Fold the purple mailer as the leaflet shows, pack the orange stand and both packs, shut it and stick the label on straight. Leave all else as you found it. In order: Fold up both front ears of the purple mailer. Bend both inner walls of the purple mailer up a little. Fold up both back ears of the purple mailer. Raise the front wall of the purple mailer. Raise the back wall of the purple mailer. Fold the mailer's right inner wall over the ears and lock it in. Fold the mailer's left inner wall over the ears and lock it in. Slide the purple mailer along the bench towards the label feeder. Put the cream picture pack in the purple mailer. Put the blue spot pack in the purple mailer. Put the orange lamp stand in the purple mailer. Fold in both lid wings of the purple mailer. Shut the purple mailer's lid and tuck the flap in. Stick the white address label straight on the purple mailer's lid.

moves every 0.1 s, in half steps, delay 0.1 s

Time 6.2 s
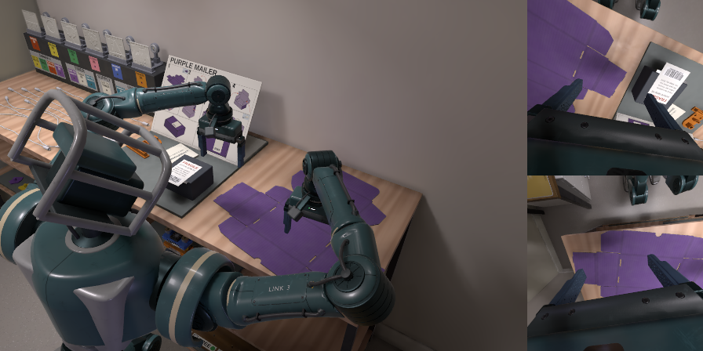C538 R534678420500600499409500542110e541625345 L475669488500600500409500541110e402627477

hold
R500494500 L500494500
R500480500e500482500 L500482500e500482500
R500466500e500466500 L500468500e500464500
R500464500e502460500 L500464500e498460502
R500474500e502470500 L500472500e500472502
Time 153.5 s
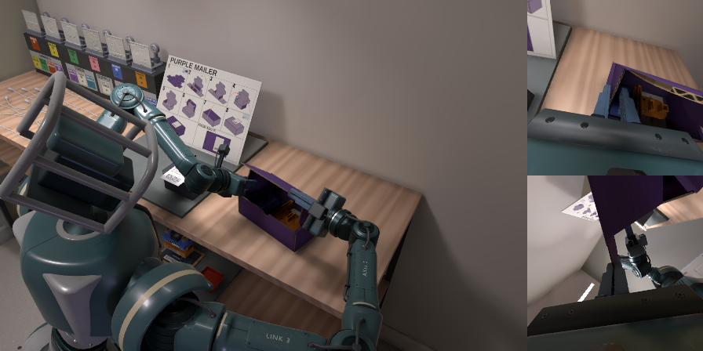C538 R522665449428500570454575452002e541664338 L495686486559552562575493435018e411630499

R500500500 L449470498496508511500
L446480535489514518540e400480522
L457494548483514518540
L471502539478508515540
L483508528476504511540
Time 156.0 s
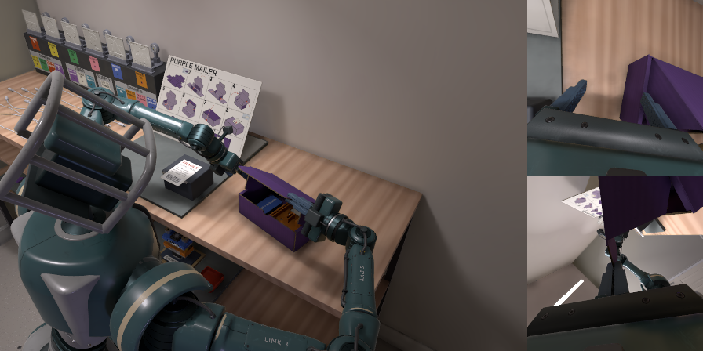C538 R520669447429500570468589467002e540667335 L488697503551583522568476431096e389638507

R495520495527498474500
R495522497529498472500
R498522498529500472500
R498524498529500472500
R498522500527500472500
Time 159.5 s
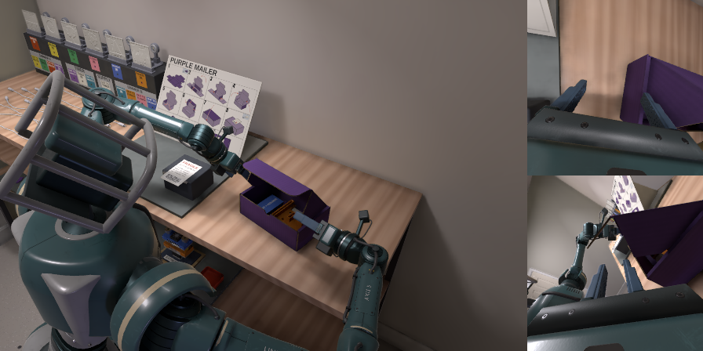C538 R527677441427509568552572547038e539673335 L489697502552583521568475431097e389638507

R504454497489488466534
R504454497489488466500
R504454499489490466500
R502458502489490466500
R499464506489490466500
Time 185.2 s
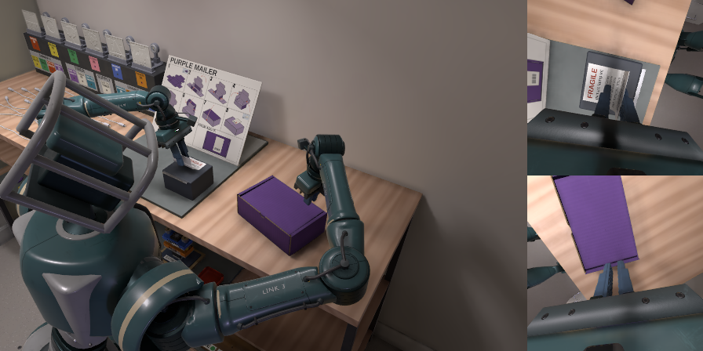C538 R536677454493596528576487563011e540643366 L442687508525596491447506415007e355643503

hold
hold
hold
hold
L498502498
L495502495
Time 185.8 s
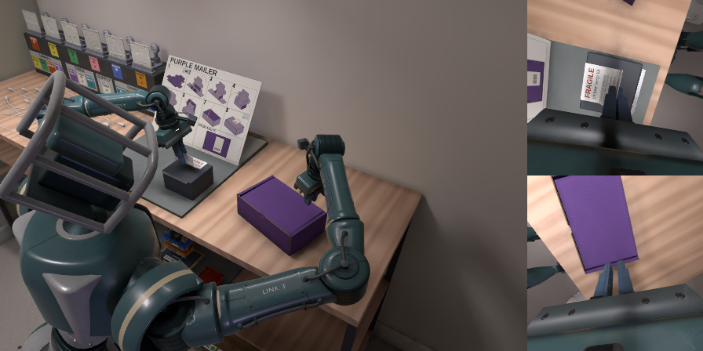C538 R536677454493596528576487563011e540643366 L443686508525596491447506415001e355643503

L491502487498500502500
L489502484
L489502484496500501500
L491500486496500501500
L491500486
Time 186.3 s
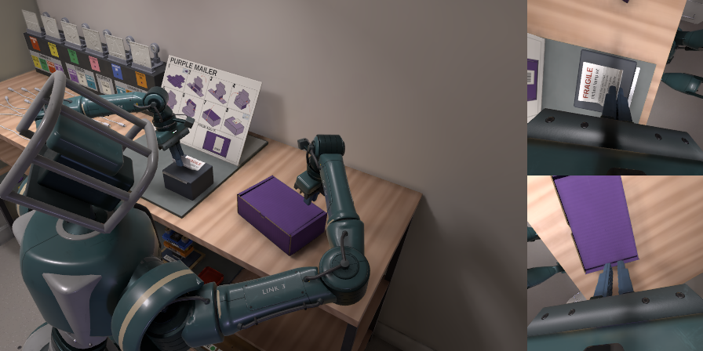C538 R536677455493596528576487563011e540643366 L440687505524596490447504415001e353644502

L491498484498500502500
L491500484
L491502484
L491502486498500500500
hold
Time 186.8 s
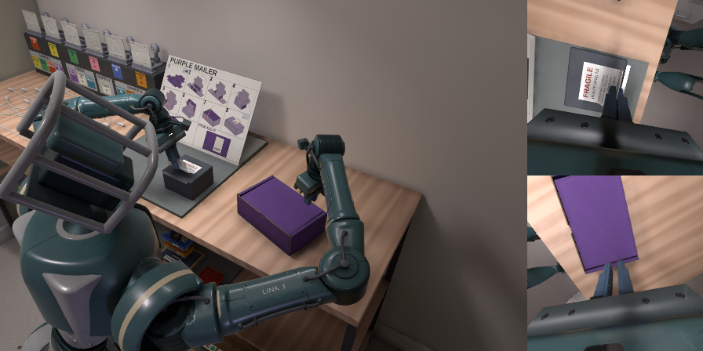C538 R536677455493596528576487563011e540643366 L438687501523597489447503415000e351645501

L498498498
L503490505498500502500e511488502
L509480513496500503500e515482503
L512472518
L515466523498500500500
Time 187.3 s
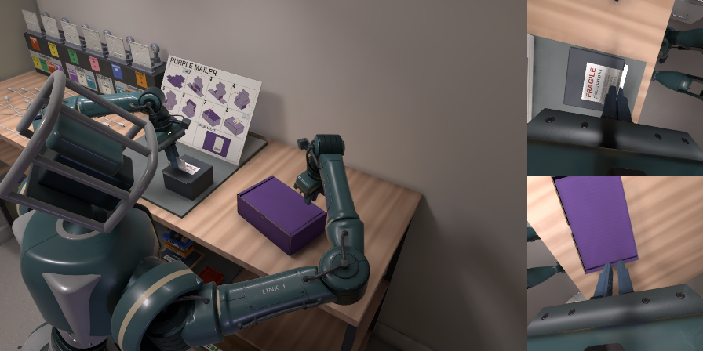C538 R536677455493596528576487563011e540643366 L439684502522597487447501415000e353642502

L520458531
L524454536
L526450540
L526448540
L524448540
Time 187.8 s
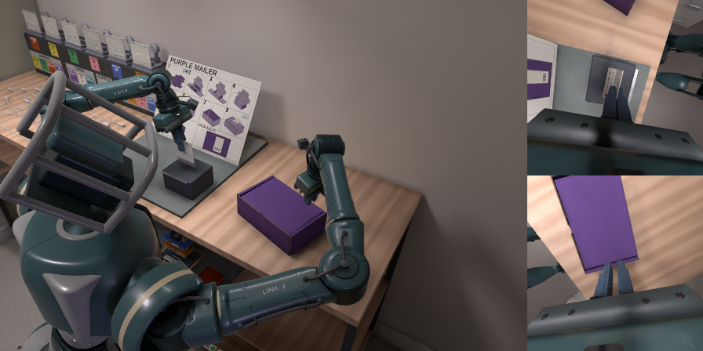C538 R536677455493596528576487563011e540643366 L444672511522597486447500415000e362637504

L525450534
L538458515505502493500
L555470489511506485500e526478499
L570490463518508480500e518484498
L583504444521510475500e516492501
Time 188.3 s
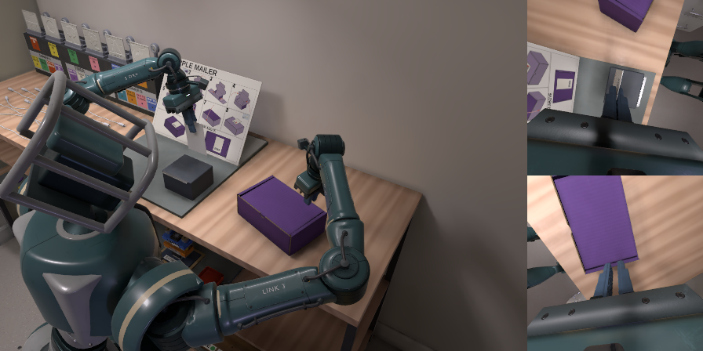C538 R536677455493596528576487563011e540643366 L455661514528596491445508417000e370631504

L589512435523510473500e521496502
L589514435525510472500e529492500
L588516433525510472500e537490501
L588516433527510472500e545488499
L587516435527508474500e555486497
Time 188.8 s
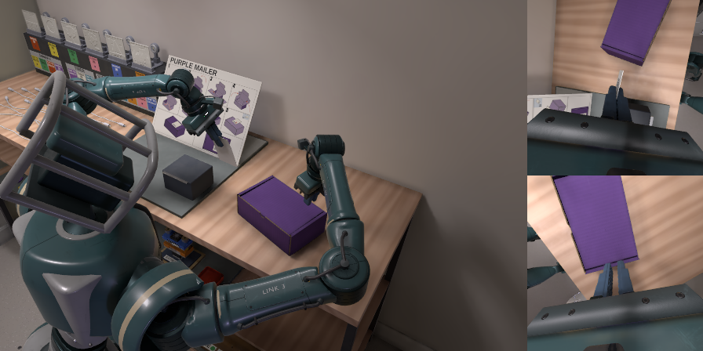C538 R536677455493596528576487563011e540643366 L478665497550586508443539428000e379628504

L587518435528508476500e566484493
L587520435528508476500e577484488
L585522436528508476500e584486483
L585524436530506478500
L583524436531504480500
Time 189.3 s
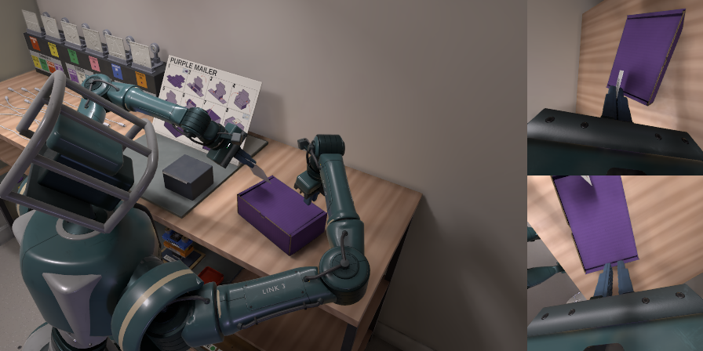C538 R536677455493596528576487563011e540643366 L502670480568569524450568446000e401625500

L583524436531504480500
L578522441529504480500
L550514463518502486500
L518504488507500494500
L500498502
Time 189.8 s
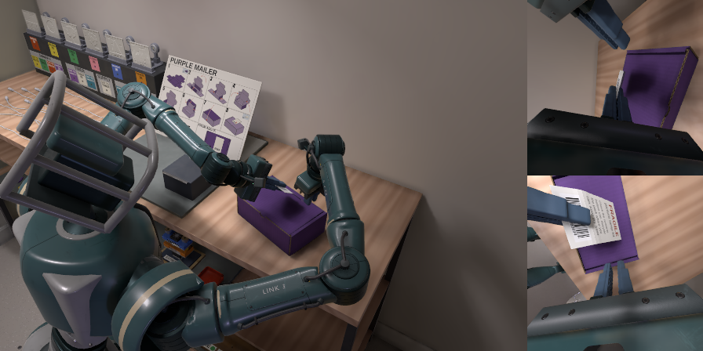C538 R536677454493596528576487563011e540643366 L519675466578552535460584464000e420627493

hold
hold
hold
L498500502
hold
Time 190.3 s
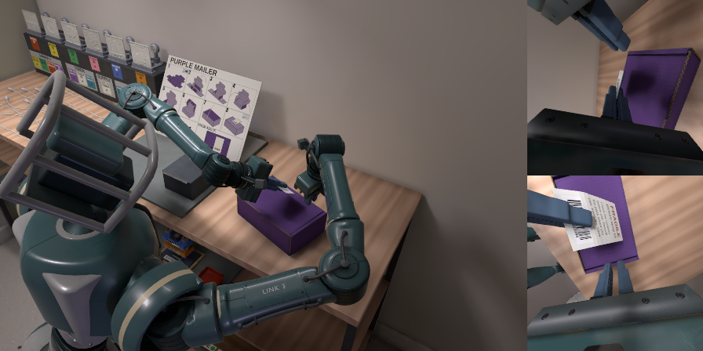C538 R536677455493596528576487563011e540643366 L519675467578551536461585465000e420627493

L500500502
L500500502
hold
hold
L509512504
L517524511e512510498
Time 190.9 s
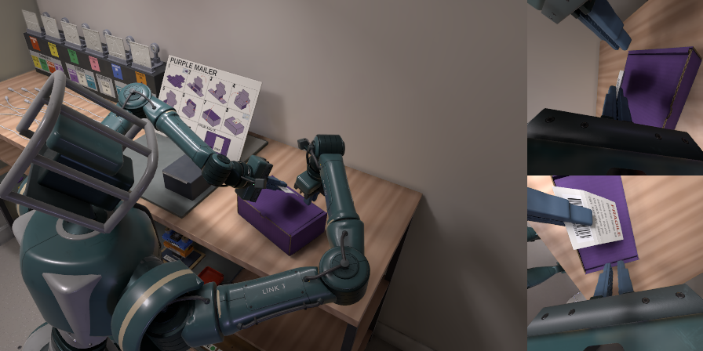C538 R536677455493596528576487563011e540643366 L519675467578551536461585465000e420627493

L516532509
R498502502 L509532502
R495510515 L496532493
R490518531 L487532488
R487524537 L485532489
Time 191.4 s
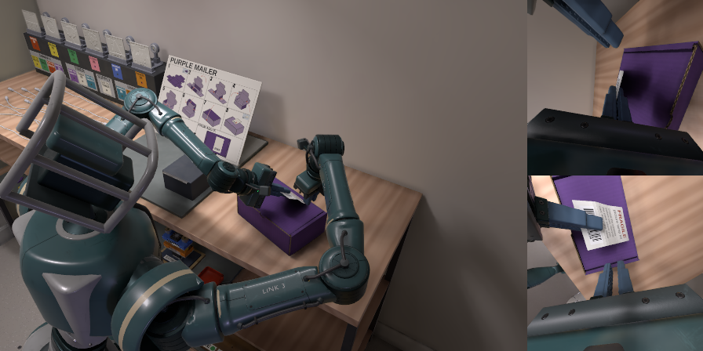C538 R535679457493596528576487563011e540643369 L521683468578551536461585465000e423632493

R488524539502500500500 L488530490
R487524537 L490530490
R487522537 L493528493
R487522537 L495518497
R488524539
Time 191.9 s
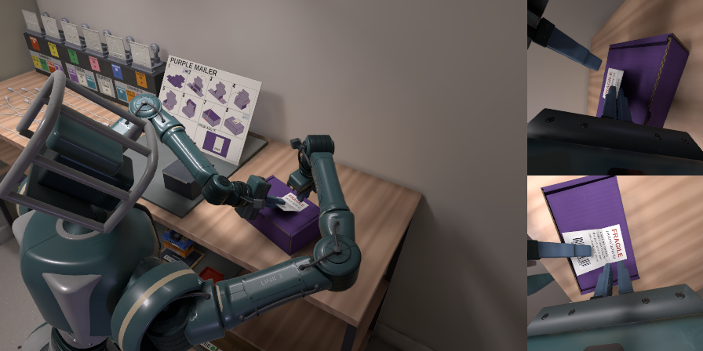C538 R531685467493596528576487563011e538646378 L518691465578551536461585465000e425636494

R487524537
R489522535e488502529
R494512522 L500500500
R498504509
hold
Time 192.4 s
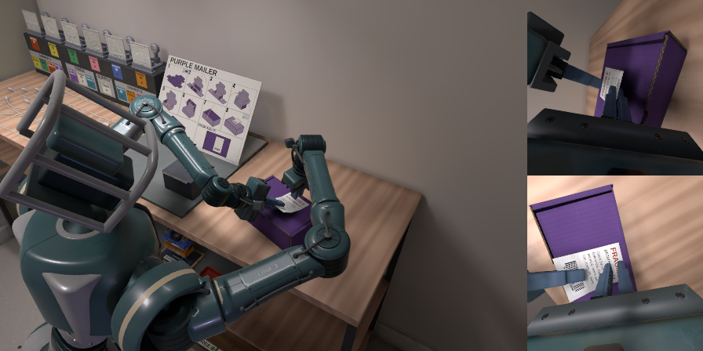C538 R529690475493596528576487563011e535647384 L518691465578551536461585465000e425636494

hold
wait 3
L502500498
hold
hold
hold
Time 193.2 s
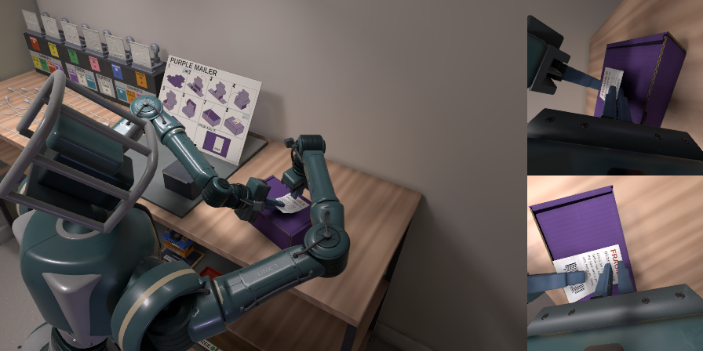C538 R529690475493596529576486563011e535647384 L518691465578551536461585465000e425636494

R500514500490496510500
R500526502482492520500
R499530504485494517500
R498524502 L500500500500500500510
R500514498 L500498500500500500509
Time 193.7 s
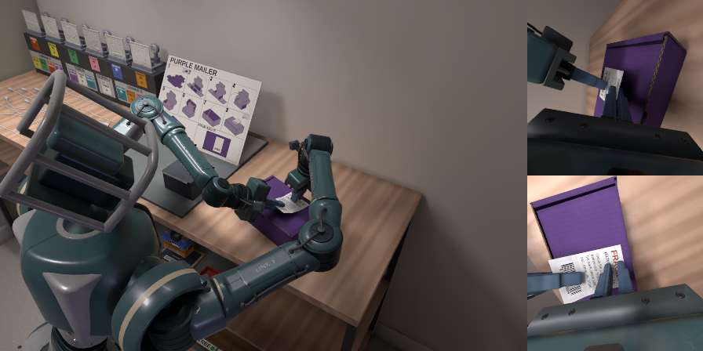C538 R529695475483597519574500567011e533650390 L518691465578551536461585465001e425636494

hold
hold
L496498499
L480488492
L462476485e482474502
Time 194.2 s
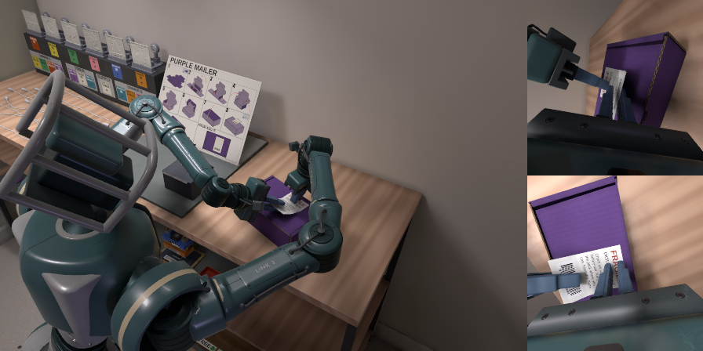C538 R529695475483596520574500567011e533650390 L517690464578551536461585465008e424636494

L450470486
L441472492500500500540
L427474511500502500540
R500506500 L415476532500506500536
R500496500 L417478552500518502500e364492542
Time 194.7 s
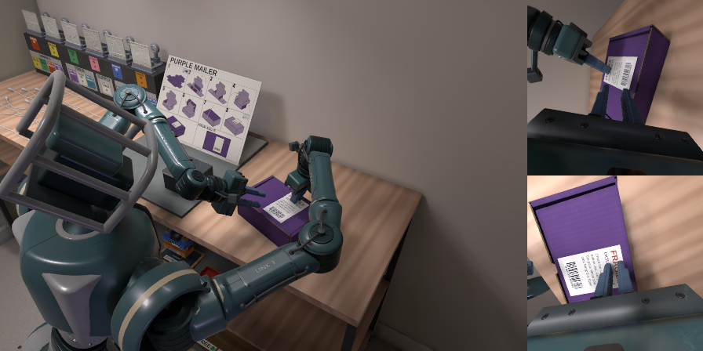C538 R529695475483596520574500567011e533650390 L499682465579551534460585465032e409630500

R497486495 L425482562500530502500e334502536
R472486475 L428482568500536502500e317516523
R452494457 L430484567500536500500e325520501
R462506465 L441484559500532500500
R485516485 L451486549500528500500
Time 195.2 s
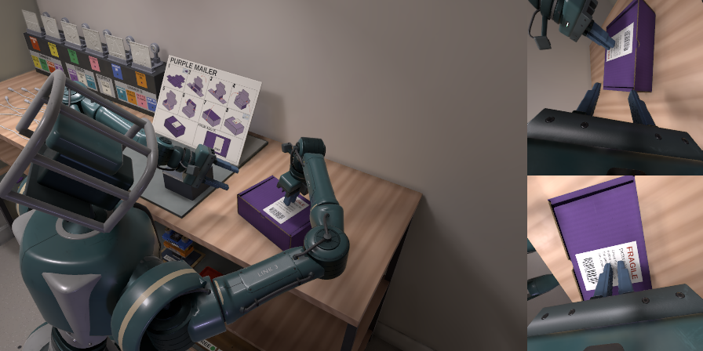C538 R522693469483597520575499567011e536649383 L480678481585552510451585479050e365632503

R496520499 L458488543500524500500
R500512500 L471490530500516498500
hold
R500498500 L500502502
R498486498
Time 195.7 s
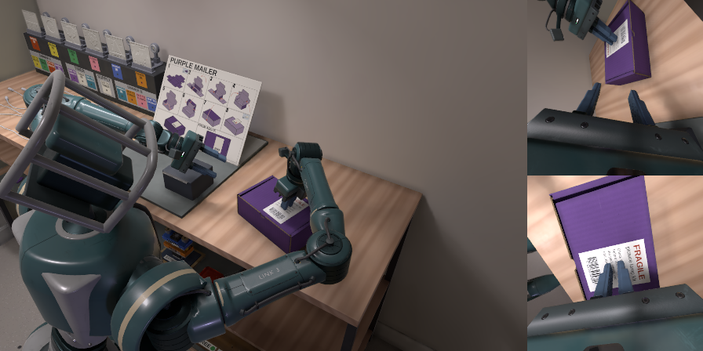C538 R521695468483597519575500567011e536650383 L474676487586551499450585484050e354632499

R476484480
R453492459
R459508461
R480520482
R495520497
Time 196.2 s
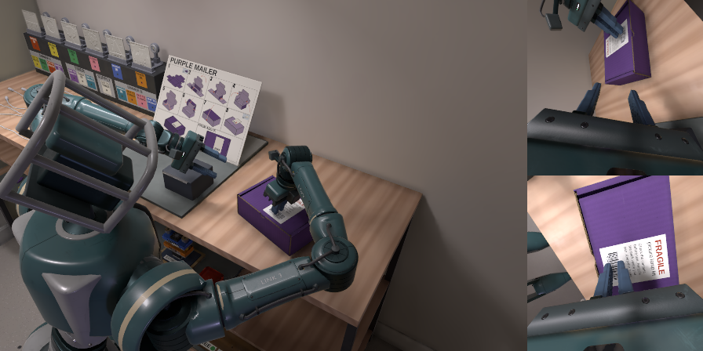C538 R514695462483597520575500567011e538650377 L474676487586551499450585484050e354632499

hold
R500506500
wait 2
R507470494500500500540
R517436484500500500540
R534424469500500500540
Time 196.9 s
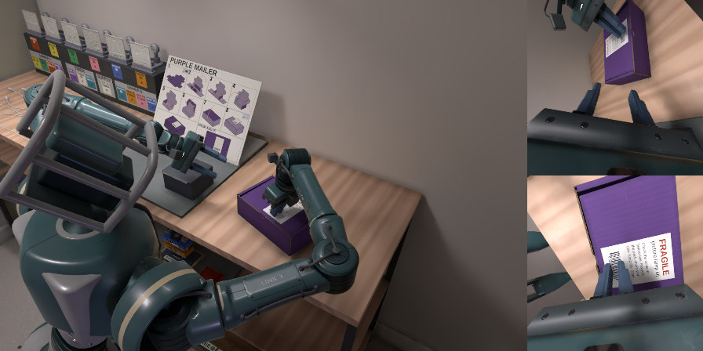C538 R515691461483597520575499567020e538647376 L474676487586551499449585484050e354632499

R548436454498500500536
R556442446
R558442445
R556442446e504478450
R551446451e501480457
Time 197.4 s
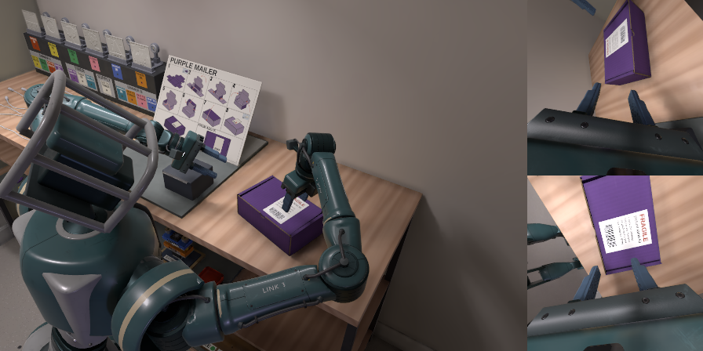C538 R528674448483597519575500566060e540642364 L474676487586551499449585484050e354632499

R532466469500500500500e501490473
R512490489e500496492
hold
hold
R500500500
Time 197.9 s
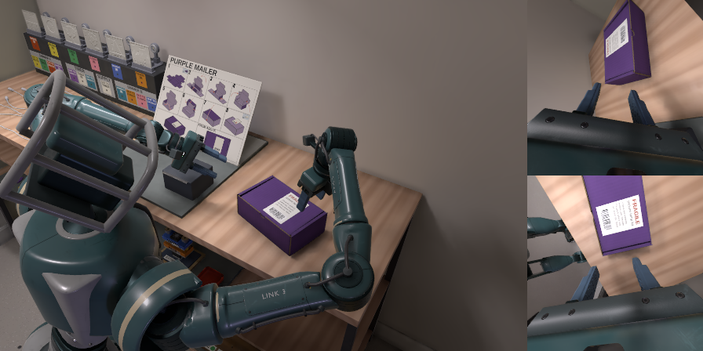C538 R534669443483597520575500567060e541640361 L474676487586551499449585484050e354632499

hold
hold
hold
hold
hold
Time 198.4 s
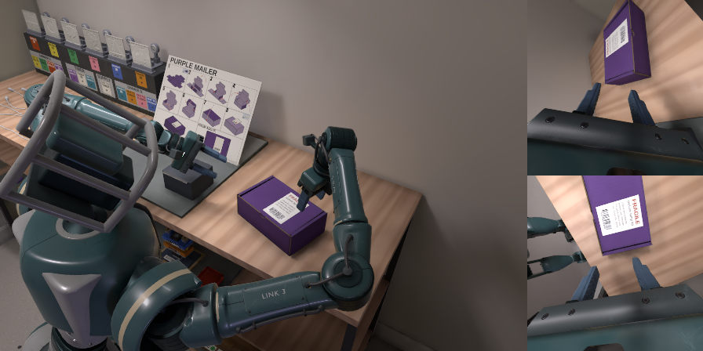C538 R534669443483597519575500567060e540640361 L474676487586551499449585484050e354632499

hold
hold
hold
hold
hold
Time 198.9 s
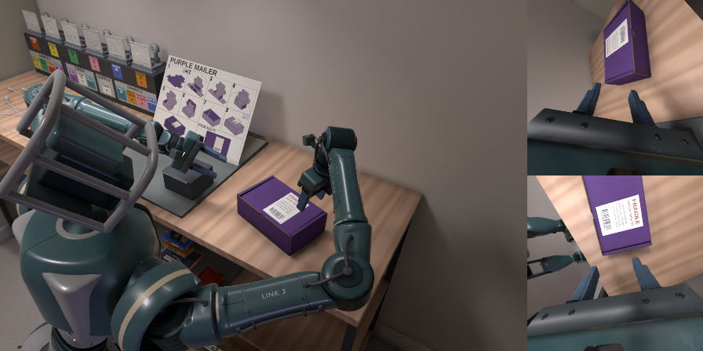C538 R534669443483597519575500567060e540640361 L474676487586551499449585484050e354632499

done
